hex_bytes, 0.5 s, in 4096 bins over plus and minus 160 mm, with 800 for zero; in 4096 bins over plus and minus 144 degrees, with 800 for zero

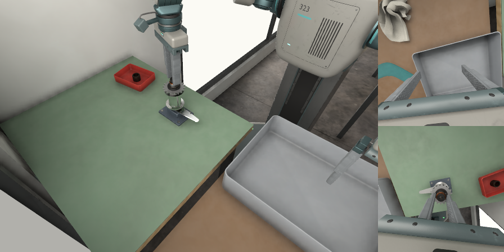R -54 439 596, 0 100 -1, -48 0 88, 34. L 358 438 179, 0 100 0, -67 0 74, 128. Base. Camera 1459, 0 75 66, 100 1 0

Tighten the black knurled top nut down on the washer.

7FD8058038007FE613FFF800800800800800800000800800800
